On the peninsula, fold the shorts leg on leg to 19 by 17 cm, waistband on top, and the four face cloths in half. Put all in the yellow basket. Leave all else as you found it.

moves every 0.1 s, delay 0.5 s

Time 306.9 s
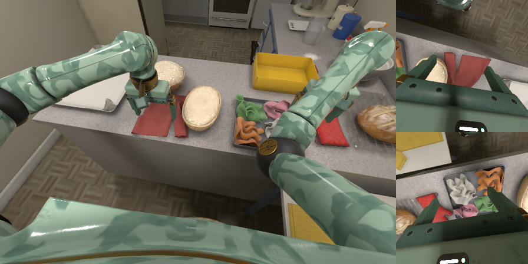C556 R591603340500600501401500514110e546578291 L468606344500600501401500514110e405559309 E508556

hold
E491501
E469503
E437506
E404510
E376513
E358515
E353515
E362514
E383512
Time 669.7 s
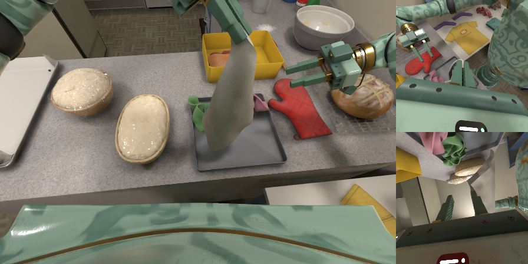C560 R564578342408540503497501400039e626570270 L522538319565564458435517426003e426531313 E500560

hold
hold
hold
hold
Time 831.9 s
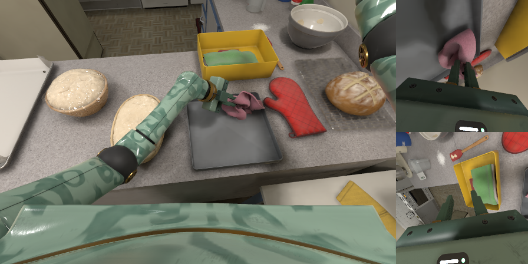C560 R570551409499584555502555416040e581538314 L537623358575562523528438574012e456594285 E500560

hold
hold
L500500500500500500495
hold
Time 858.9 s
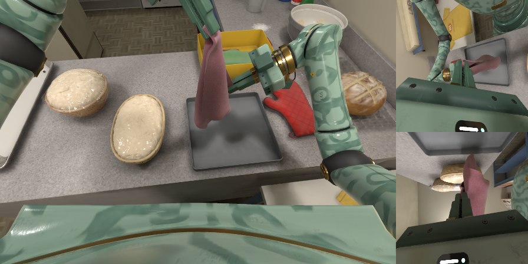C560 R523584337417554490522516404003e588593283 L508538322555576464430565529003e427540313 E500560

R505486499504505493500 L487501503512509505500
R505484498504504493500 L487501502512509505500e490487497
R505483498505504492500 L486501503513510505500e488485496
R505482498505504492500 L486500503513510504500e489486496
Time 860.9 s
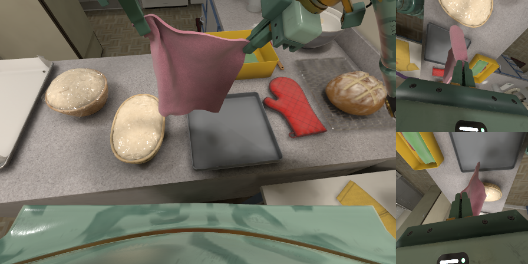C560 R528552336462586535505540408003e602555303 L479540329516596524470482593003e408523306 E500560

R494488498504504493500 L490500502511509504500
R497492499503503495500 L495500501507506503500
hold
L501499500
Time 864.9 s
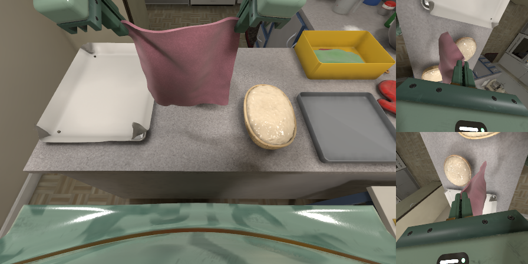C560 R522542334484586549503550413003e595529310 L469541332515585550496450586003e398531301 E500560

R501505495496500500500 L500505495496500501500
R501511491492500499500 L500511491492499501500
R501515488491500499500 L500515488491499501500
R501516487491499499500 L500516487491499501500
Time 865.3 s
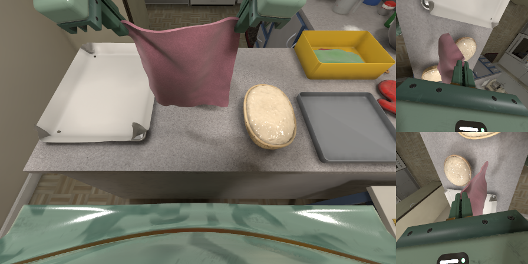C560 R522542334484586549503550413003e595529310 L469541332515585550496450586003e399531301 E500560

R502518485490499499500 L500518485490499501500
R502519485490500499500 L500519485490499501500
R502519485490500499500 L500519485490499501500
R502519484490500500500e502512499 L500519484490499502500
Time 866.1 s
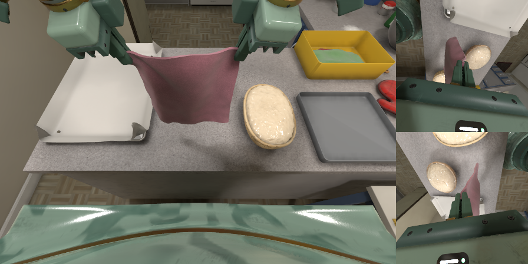C560 R523553326486594530504531405003e597530309 L469552324512594532496469595003e397531300 E500560

R501520485492500499500 L500519485491500502500
R502520485492499499500 L501519485491500502500
R501518485492500499500 L501518486492499502500
R501515487492500499500 L500515488493499502500
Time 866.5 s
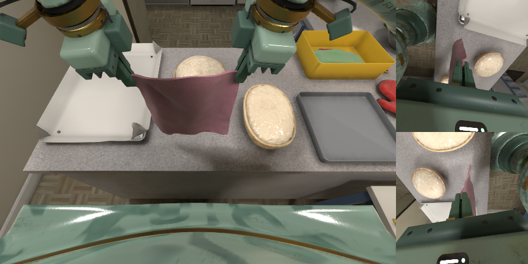C560 R524561320487598517504518402003e598535309 L470561317510598518495482598003e397533300 E500560

R501508493495500499500 L500509492495500501500
hold
R500500499
hold
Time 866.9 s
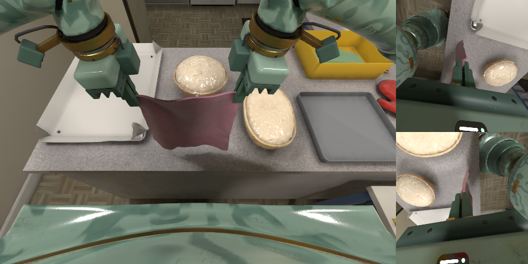C560 R525569314488599505505506400003e599540308 L470569311507600506496494600003e398537301 E500560

hold
hold
hold
hold
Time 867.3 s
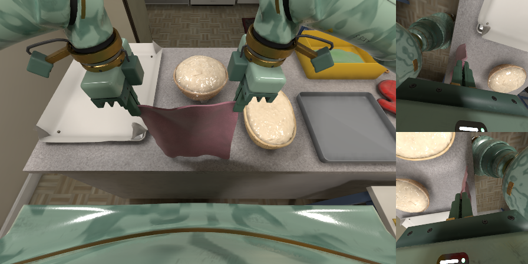C560 R525573311490599500504500400003e599542307 L470573309505600500495500600003e398539301 E500560

hold
hold
hold
hold
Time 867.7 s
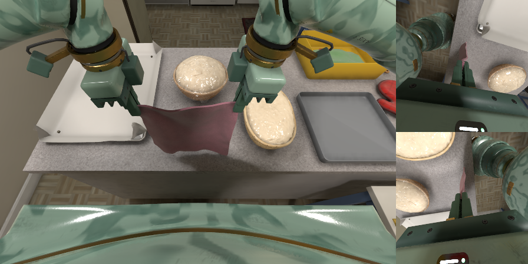C560 R525573311490599500504500400003e599542307 L470573309505600500495500600003e398539301 E500560

hold
hold
hold
hold
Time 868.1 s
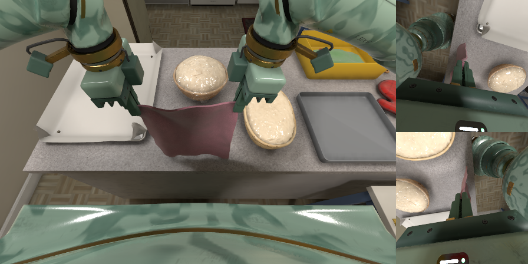C560 R525573311490599500504500400003e599542307 L470573309505600500495500600003e398539301 E500560

hold
hold
hold
hold
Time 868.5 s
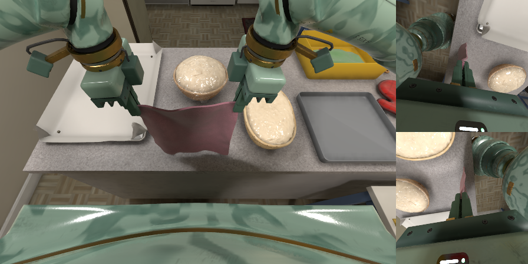C560 R525573311490599500504500400003e599542307 L470573309505600500495500600003e398539301 E500560

hold
hold
hold
hold
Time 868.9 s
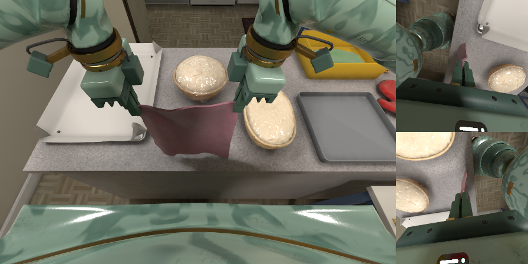C560 R525573311490599500504500400003e599542307 L470573309505600500495500600003e398539301 E500560

hold
hold
hold
hold
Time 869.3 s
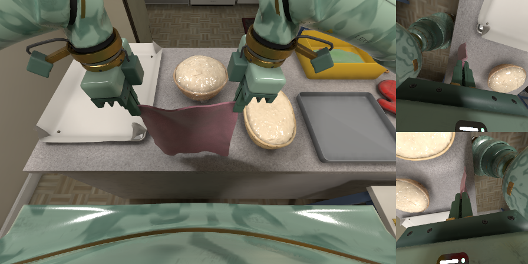C560 R525573311490599500504500400003e599542307 L470573309505600500495500600003e398539301 E500560

hold
hold
hold
hold
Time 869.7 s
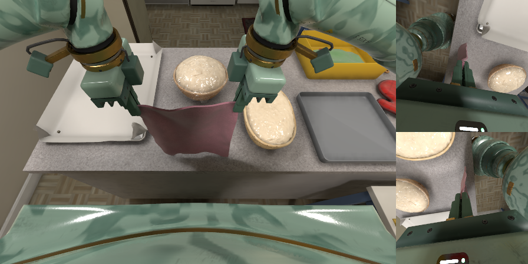C560 R525573311490599500504500400003e599542307 L470573309505600500495500600003e398539301 E500560

hold
hold
hold
hold
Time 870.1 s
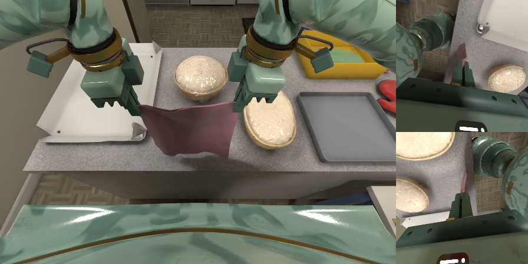C560 R525573311490599500504500400003e599542307 L470573309505600500495500600003e398539301 E500560

hold
R500501500 L500501500499500503500
R500502501 L499502500499500507500
R500503501 L499503500500500508500
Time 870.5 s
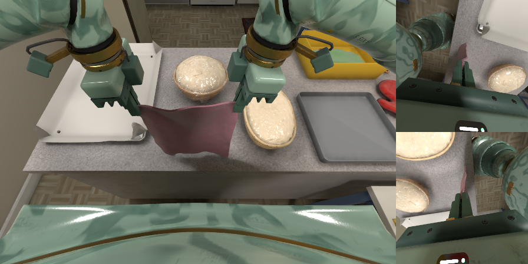C560 R525573311490599500504500400003e599542307 L470573309505600500495500600003e398539301 E500560

R500503501 L499502501500500508500
R500502500e498506500 L499502501500500508500
R500502500 L499502501500500508500
L499501500
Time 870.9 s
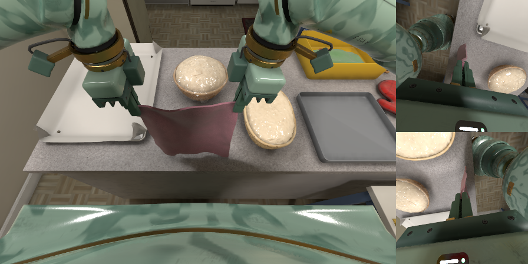C560 R525573311490599500504500400003e599542307 L470573309503600500495500600003e399538301 E500560

hold
L499500499
L500500499499500500500
hold
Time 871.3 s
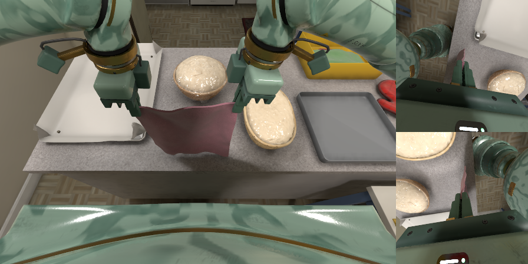C560 R525574312490599500504500400003e599544307 L469574309490600500495500600003e403533304 E500560

hold
hold
hold
R500500500 L500500500
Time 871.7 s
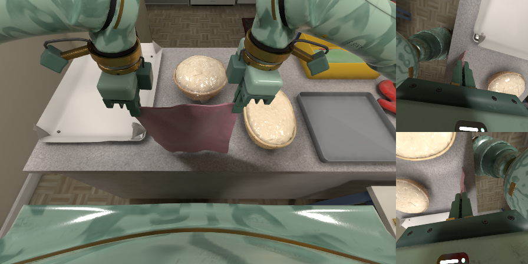C560 R525574312490599500504500400003e599544307 L469574310488599500495500600003e405532305 E500560

R500503500 L500503500
R500505501 L500505501
R500507502 L500507502
R500508503 L500508503
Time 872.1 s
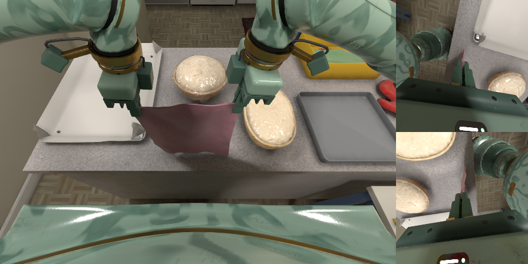C560 R525574312490599500504500400003e599544307 L469574309488599499495500600003e405532305 E500560

R500509506499500500500 L499509506499500500500
R499509510498500500500 L499509510498500500500
R499510514497500500500 L499510514498500500500
R499511517 L500511517498500500500
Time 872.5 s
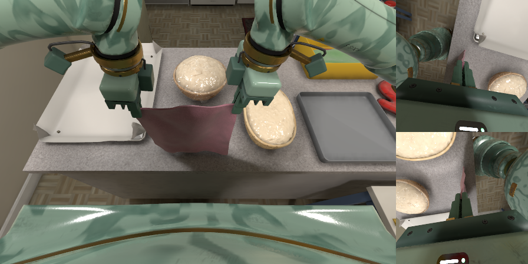C560 R525576312490599500504500400003e599545307 L469576310488599499495500600003e405533305 E500560

R500511517499500500500 L500511517
R500511515499500500500 L500511515499500500500
R499512514e493513499 L499511515
R499513515e493515498 L499512515
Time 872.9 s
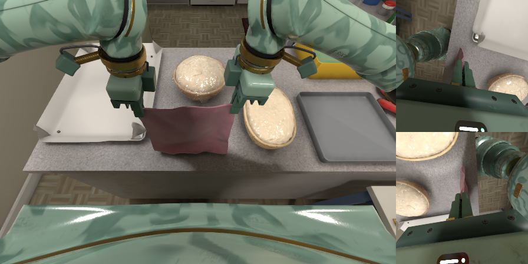C560 R525580316490599498505498400003e598549307 L469580313488599497495502600003e405536305 E500560

R499513516500500500500e493513499 L499513515500500499500
R500513516499500500500e493512499 L500514515
R500515516 L500515517499500500500
R499516518 L499516518e508518500
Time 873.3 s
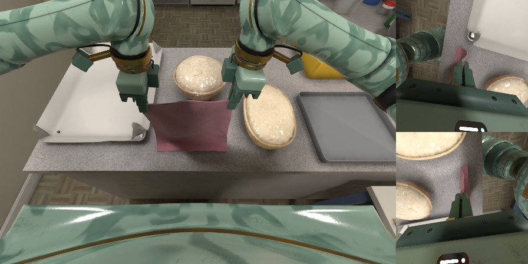C560 R525585323490599495505496400003e597553307 L469585320488599495495504600003e406541305 E500560

R499518519 L499518519
R499519520 L499519520
R499519520 L499519521
R499519520 L500519520
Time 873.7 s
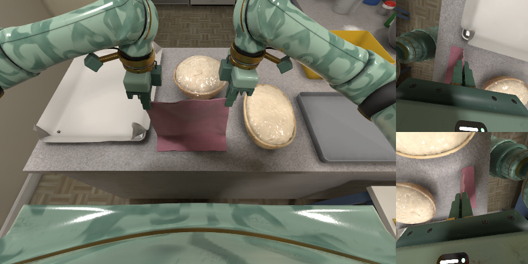C560 R524591330490599494505494400003e594559306 L468591327488599494495505600003e407547305 E500560

R499519520 L500519519
R500518519 L499518519
R500516516e487512497 L499516517
R499513513 L500513513
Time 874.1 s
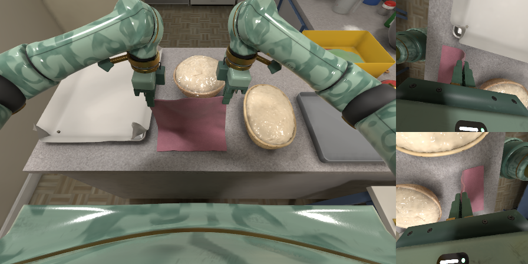C560 R524599338490599493505494400003e589564305 L468599336488599493495506600003e411554305 E500560

R499508507 L500507507
L500502502e503506498
R500499500
hold
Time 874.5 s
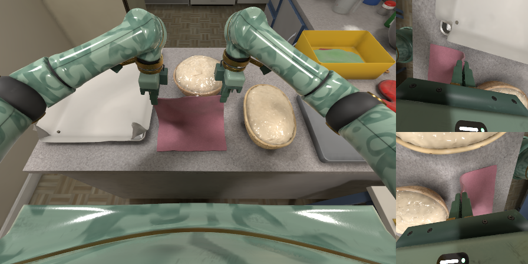C560 R524607347490599493505494400003e584569305 L467607344488599493495506600003e416561305 E500560

hold
hold
hold
hold
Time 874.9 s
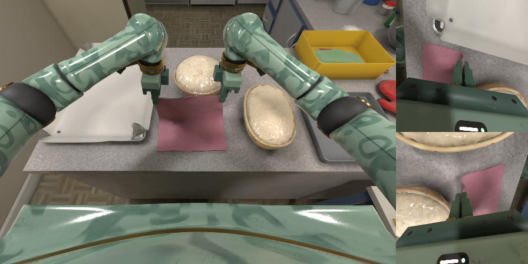C560 R523610349490599494505495400003e580572304 L467610347488599494495506600003e418565305 E500560

hold
hold
R503498493505501500500 L504498494505501498500
R505496485509502500500 L507496488509502497500
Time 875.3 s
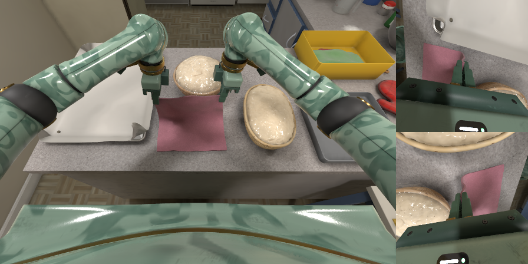C560 R523610350490599494505495400003e580572304 L467610347488599494495506600003e419565304 E500560

R507496480510503500500 L508495483510502497500
R506496479510502500500 L507496482510502497500
R503500480508501500500 L505500482508502498500
R501503480506500500500 L502504482507501499500
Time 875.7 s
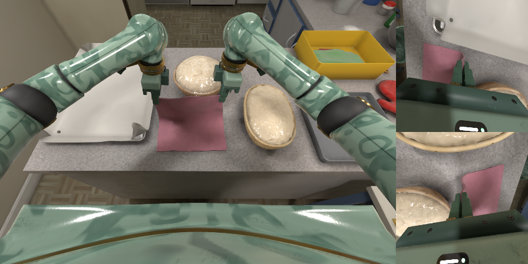C560 R523610349490599495505495400003e580572304 L467610347488599495495505600003e419565304 E500560

R500506481506500500500e508513487 L500507481506500500500
R500508481506500500500 L500508481506500500500
R500510482507500500500 L500510482506500500500
R500511483507500500500 L500511483506500500500
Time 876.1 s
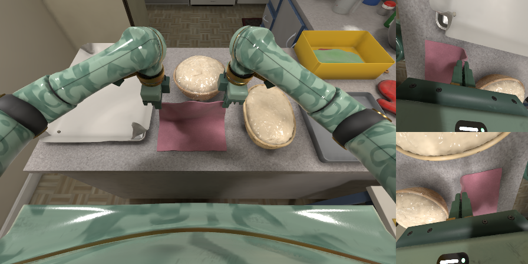C560 R526608342489599511502511401003e589576299 L471608340493599510498490599003e413568301 E500560

R500512484506500500500 L500513483506500500500e495515486
R501513484505500500500 L499513483506500501500e496515486
R501515484505500500500 L499514484505500501500
R501515485505500500500 L499516485505500500500
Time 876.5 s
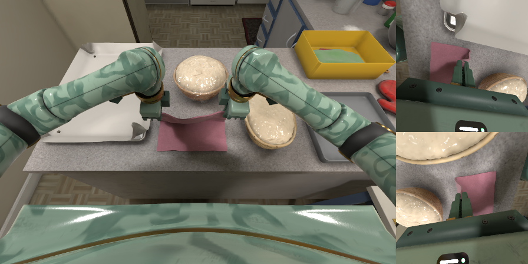C560 R526611334489598519501520402003e593580294 L471611332493598519499480598003e409571297 E500560

R501516487505500500500 L500516487505500500500
R501516488504500500500 L499516488505500500500
R500517490503500500500 L500517490
R500517492502500500500 L500517492502500500500
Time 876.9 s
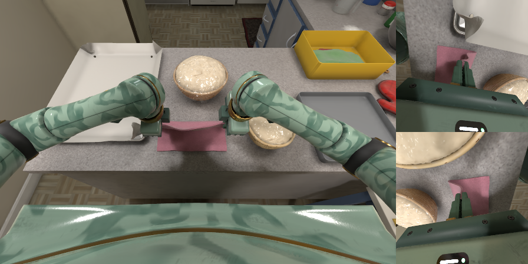C560 R526617327489596528501528404003e596586287 L471617326492596528499472596003e407577291 E500560

R500516494502500500500 L500516494502500500500
R501513495 L500513495
R500508497 L500508496
hold
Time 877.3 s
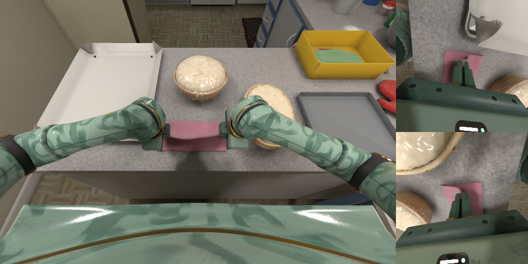C560 R527624321489594533501534406003e598590280 L471624320492594534498466594003e405582285 E500560

hold
L500500500
R501499499501500500510 L500500500501500500510
L500499500
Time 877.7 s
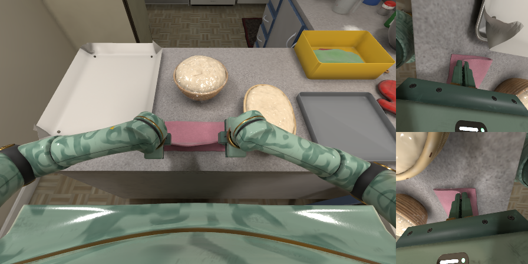C560 R527630319489593535501535406003e599593275 L471630318492593535499464593003e405586281 E500560

R501499498500500500514 L499499500500500500523
L499498500
R500497499499500500504 L499497500499500500505
R500489498496500499500 L499489499496501498500
R499481498492500499505 L499481498492501496504
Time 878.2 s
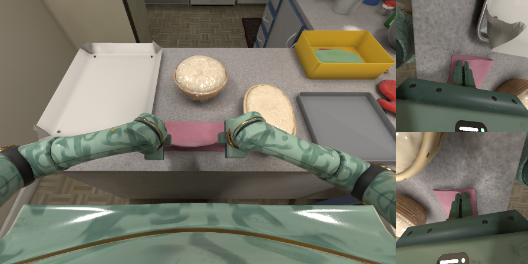C560 R527630319489593535501536407012e600593275 L471630318492593536498464593003e405586281 E500560

R499476499490501499500 L499476499490501495500
R499475501489501499503 L500476500489501496503
R498480505489500498500e490486524 L501480505489501497500
R498487512490500497503 L501487512490501498504
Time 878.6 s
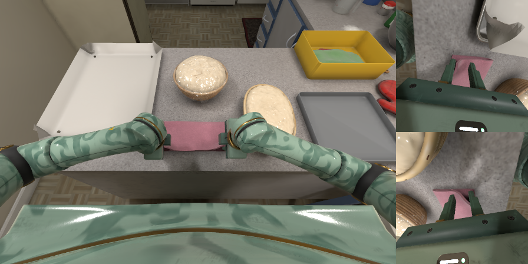C560 R527630319489593535501535406030e600593275 L470630318492593535498465594031e405586281 E500560

R497491520490500497500 L502491520490500498500
R497493527490500497503 L502492527490500498503
R497494531490500497500 L503494531491500498500e514495514
R498495532491500497504 L503495532491500498503
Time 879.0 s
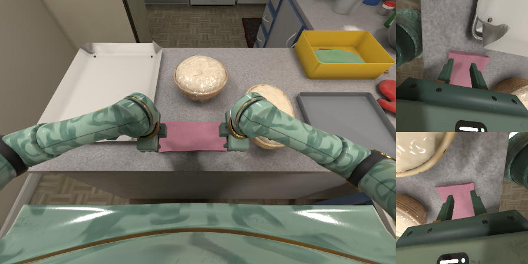C560 R527621318491597523501523403038e598589283 L470621317499597523498477597038e402580285 E500560

R498495529491501497500 L502495529491500498500
R498496523492501497500 L502495524492500498500
R498497513495500498500 L502497513
R499498504 L501498504499500499500
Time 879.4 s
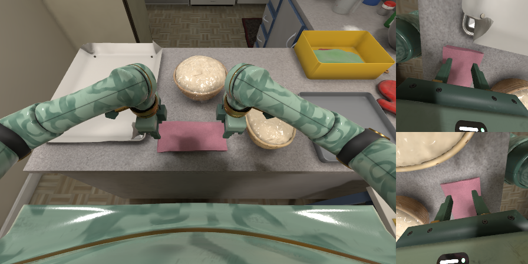C560 R526617326495600508502508400044e592582293 L471617325502600508498492600045e405575291 E500560

hold
hold
hold
hold
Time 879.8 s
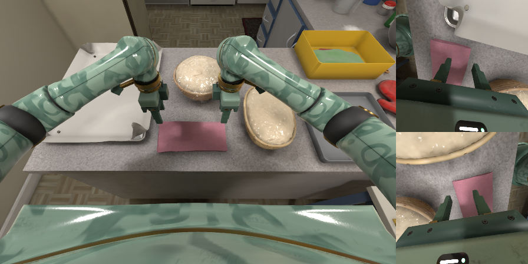C560 R525615338500600494501494400048e584575301 L472615337505600494499506600048e412572298 E500560

L499500500
R500500500 L498501500
hold
hold
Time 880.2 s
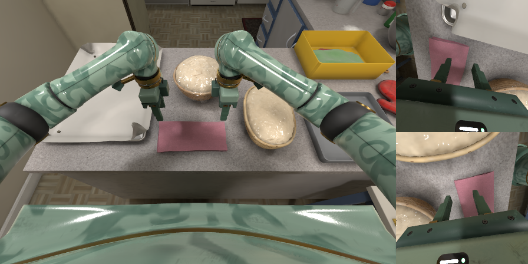C560 R524614339500600493501493400048e582574303 L472614339506600493499507600048e412571298 E500560

hold
R499507500499500500500e496508496 L500507500499500500500
R499516501498500500500 L500515501498500500500
R500522501498500500500 L500522501498500500500
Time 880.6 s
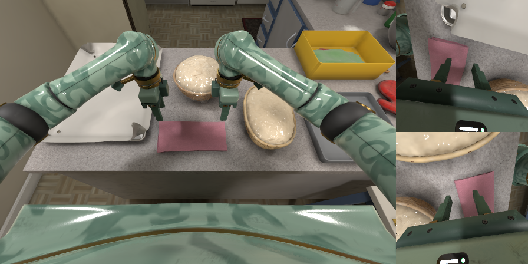C560 R524615339500600493501493400048e582574302 L471614339506600493499507600048e412571298 E500560

R501523502498500500500 L500523501498500500500
R500522501498500500500 L500522501498500500500
R500520501498500500500 L500520501498499500500
R500518501 L500518500
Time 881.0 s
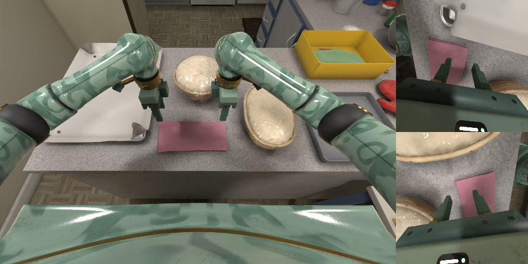C560 R524617340500600492501492400048e582575302 L471617339506600492499508600048e412572298 E500560

R500515500 L500515499500500500500
R500512499 L500512500e505509495
R500510499 L500510500
R500506500 L500506499
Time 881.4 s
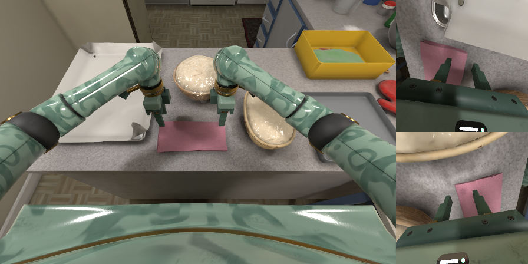C560 R524626340500599488501488401048e578580299 L471626340506599489498511599048e415577296 E500560

hold
hold
hold
hold
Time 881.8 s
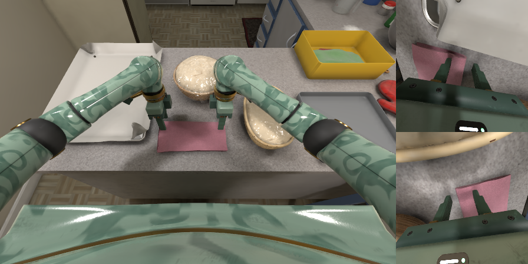C560 R524632341500599487501487401048e576583297 L471633340506599488498512599048e417580295 E500560

hold
hold
L500499499
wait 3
R500500499500500500493 L501499500500500500493
R500500498 L501499499
R500500497500499500494 L500500498499500500494
R500499497 L500501497
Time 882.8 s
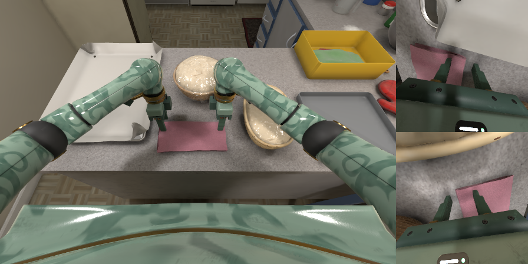C560 R524634341500599488501488401048e576584297 L471633339506599488498512599048e418581294 E500560

R500500497499500500491 L500501496499500500495
R500501497 L500502496
R500501497499500500496 L500502496500500500491
R500500496 L500501496
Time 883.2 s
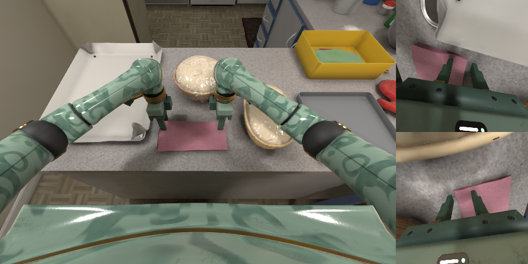C560 R524634340500599488501488401035e576584297 L471633339506599488498512599035e418581294 E500560

R500501496500500500492 L500501496499500500495
R500501496 L500502497
R501501497499500500495 L499502497499500500493
R501501497 L499501496
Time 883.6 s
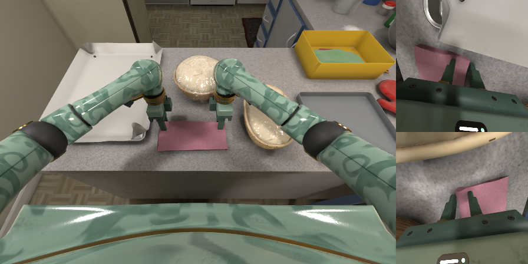C560 R524634339500599487502487401023e576584297 L471634338506599487498513599021e418581294 E500560

R501501497499500500496 L499501497499500501495
R500501497 L499502497
R501502498499500499497 L499502498499500500497
R501502498 L499502498
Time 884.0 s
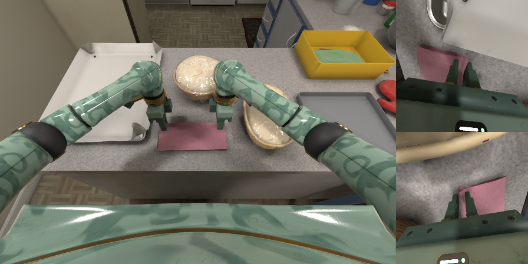C560 R524634338500599486502486401011e577584296 L472634337506599486498514599012e417582293 E500560

hold
R501501499 L498502499
R501501499500500500497 L498502499500500501497
L498502499
